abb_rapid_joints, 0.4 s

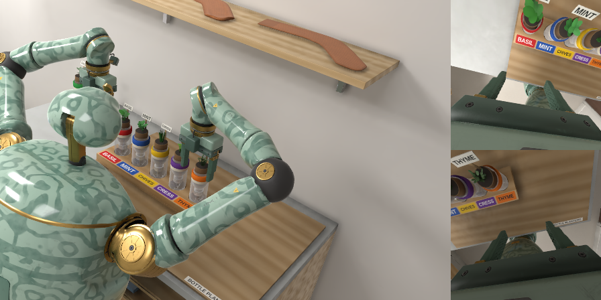R joints 151 37 -100 111 -88 116 35, 403 -141 248, 0 0 -100, -2 -100 0, 80. L joints 145 56 -91 112 -112 144 8, 403 261 261, 0 0 -100, 4 -100 0, 79. Torso joints 205. Base. Camera -401 -712 929, 73 45 -52, 59 -79 15
T_ROB_R: MoveAbsJ [151.2,37.1,-99.6,111.3,-88.0,116.4,35.0], vmax, fine, tool0;
T_ROB_R: g_MoveTo 79.9;
T_ROB_L: MoveAbsJ [145.2,56.1,-90.5,112.3,-111.6,143.7,8.3], vmax, fine, tool0;
T_ROB_L: g_MoveTo 79.0;
Set_torso [205.4];
Set_base [0.0,0.0,0.0];

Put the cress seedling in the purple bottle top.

Stop;
